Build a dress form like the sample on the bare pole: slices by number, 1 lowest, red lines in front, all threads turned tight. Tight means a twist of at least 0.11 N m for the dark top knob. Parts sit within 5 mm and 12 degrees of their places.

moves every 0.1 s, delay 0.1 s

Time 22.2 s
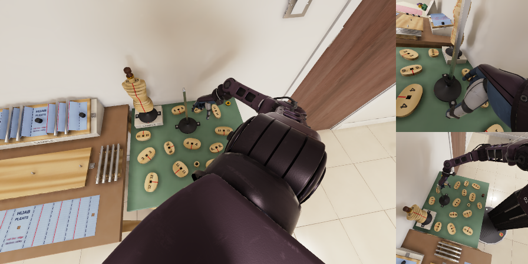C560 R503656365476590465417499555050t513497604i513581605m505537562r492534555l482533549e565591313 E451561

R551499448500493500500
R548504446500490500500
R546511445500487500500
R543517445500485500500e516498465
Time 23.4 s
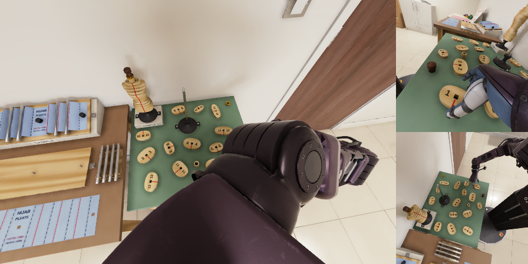C560 R545672315493591458401500516050t513497604i513581605m505536562r492534556l482533550e580590284 E451561

hold
R499500500
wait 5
R498500501
hold
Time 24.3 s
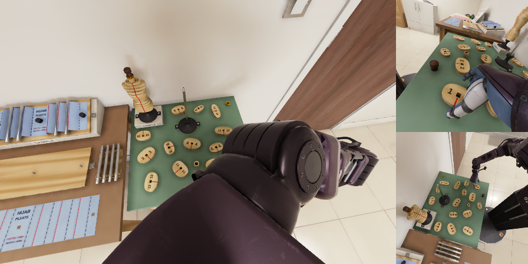C560 R545673314493591458401500516050t513497604i513581605m505536562r492534556l482533550e580590284 E451561

hold
hold
R499507501t500505500i500495500
R498513503500501500500
R498515502t500505500i500495500
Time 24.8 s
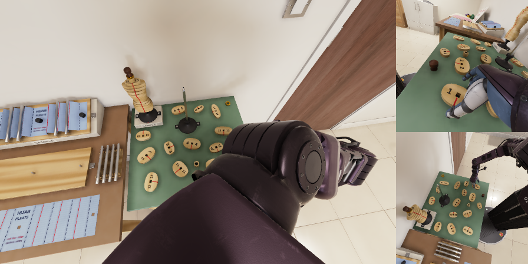C560 R545674315493591458401500516046t513499605i513579605m505536562r492534556l482533550e579592285 E451561

R498511501t500501500i500499500
R499506500t500506500i500494500m500500499r500500499l500500499
Rt500502500i500499500m499500500r499500500l500499500
Rt500505500i500495500m500500499r500500499l500500499
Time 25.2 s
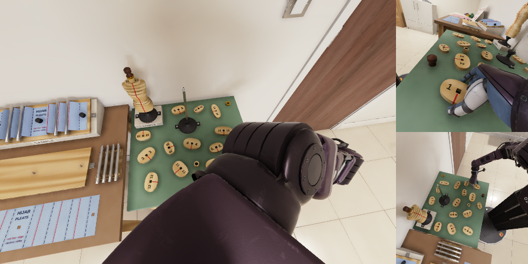C560 R545678315493591458401500517039t513504605i513574605m505537562r492534555l482533550e577594285 E451561

Rt500499500i500502500m500500501r500500501l500500501
hold
Rt500510500i500489500
Ri500489500
Ri500489500r500500499l500500499
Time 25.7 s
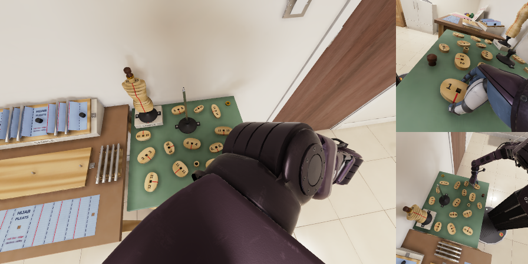C560 R545678316493591458401500517032t513508605i513569606m505536563r492534556l482533551e577594285 E451561

Rt500501500i501499500m500500499
Rt500507499i501493499m500500498r500500498l500500498
Rt501514498i502487498m500500497r500500497l501500498
R498495500i501486498m500500497
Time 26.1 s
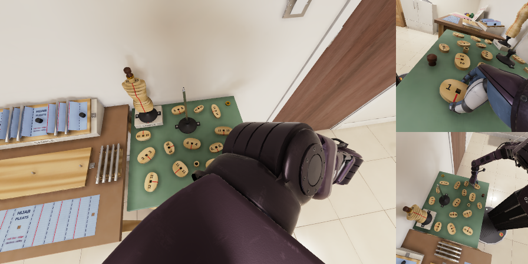C560 R545678316493591458401500517031t513509605i513568606m505537562r492534555l482533549e577594285 E451561

R496487500500502500500t501517498i501484498m500500497r500500498l501500498
R491475502500507500500m500500497r500500498l500500498
R482462505500515500500r500500498
R473452508500523500500m500500497r500500498l500500498
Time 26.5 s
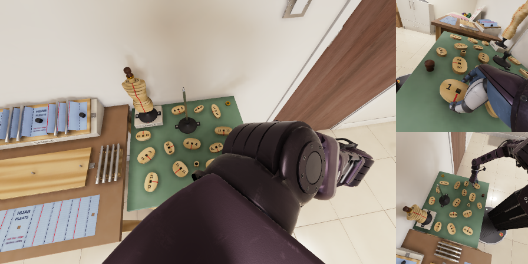C560 R542670316489591459403500525030t513509604i513568605m505537558r492534552l482533547e581589282 E451561

R466449510500529500500e516478473
R462450512500531500500m500500497r500500498l500501498e507491467
R461453514500531501500e498505465
R461455516500530501500e490517467
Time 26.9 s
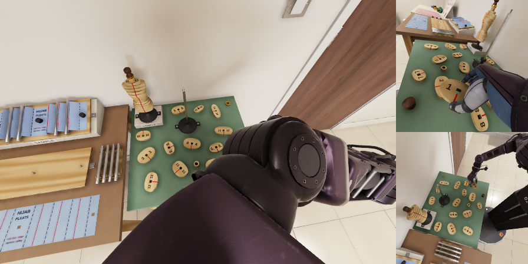C560 R528651321475591466420500560030t513509604i513568605m505537554r492534549l482534545e585584271 E451561

R462456518500528501500m500501498r500501498l500501499e482528473
R462455521499526500500e475537484
R462453526499525500500e475536502
R462452530500523500500e479529523
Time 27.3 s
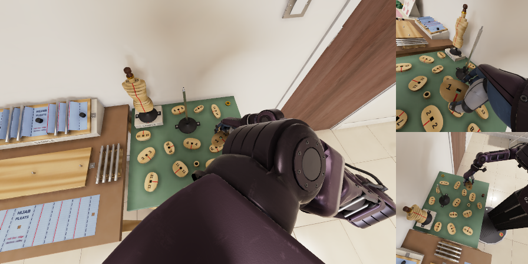C560 R516636328466591475441500581031t513509604i513568605m505538553r492534548l482535544e580592264 E451561

R463451533500520500500e487516544
R464450536500517500500r499501499l500501499e495500563
R465449538500514500500e504478578
R465452541500512501500e507457587
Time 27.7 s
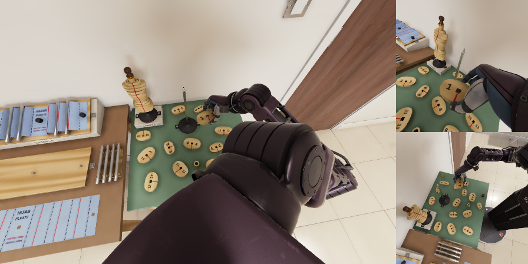C560 R501615343461591485465500594031t513509604i513568605m505538553r491535547l482535543e575596286 E451561

R464458543500511501500e500447586
R463470544500510501500e488454575
R463485543500510500500
R469500536500509500500
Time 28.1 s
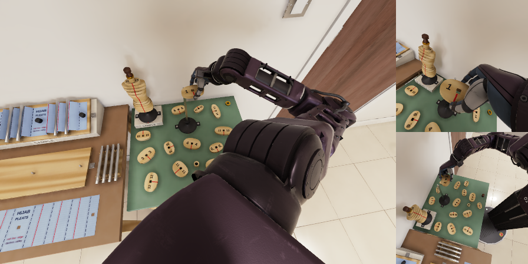C560 R488603360459591490478500597031t513509604i513568605m505538553r491535547l481536543e572579315 E451561

R478509526500507500500
R488510514500505501500
R495506505
hold
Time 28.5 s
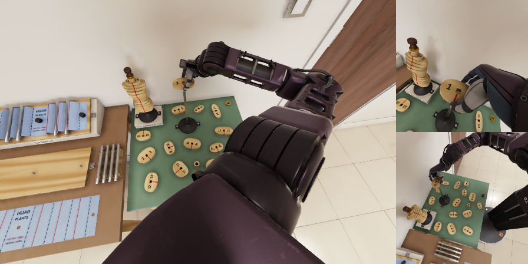C560 R482606367458591493485501599031t513509604i513568605m505538553r491535547l481536543e567575323 E451561

R499501499501500500500
hold
hold
hold
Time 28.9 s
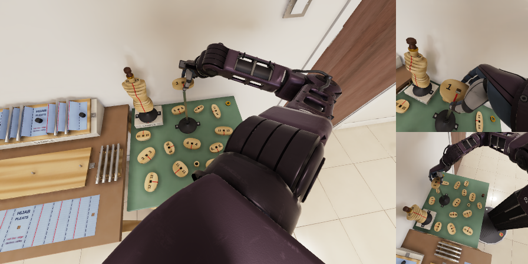C560 R482606367458591494485500599031t513509604i513568605m505538553r491535547l481536543e567576323 E451561

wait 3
R499499498
hold
hold
R499500499
hold
R499501499
R499504499
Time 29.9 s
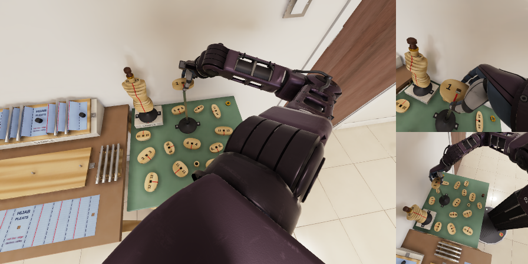C560 R482606367458591494485500599031t513509604i513568605m505538553r491535547l481536543e567576322 E451561

R499507499
R499510500
R499511500
R499513499
